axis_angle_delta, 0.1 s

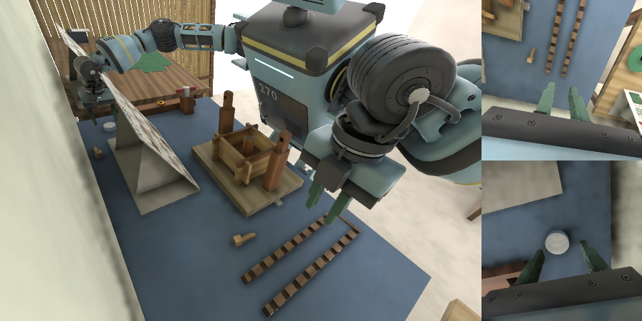R 604 -467 41, -1 0 -100, 100 -1 -1, 66. L 417 403 297, -1 1 -100, -2 100 1, 26. Base. Camera 675 480 567, -51 -57 -65, -80 59 11

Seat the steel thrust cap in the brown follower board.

right position: 0.0 0.0 0.0; rotation: -0.31 -0.85 -0.42 0.1
left position: 0.0 0.0 0.0
base: 0.0 0.0 0.0
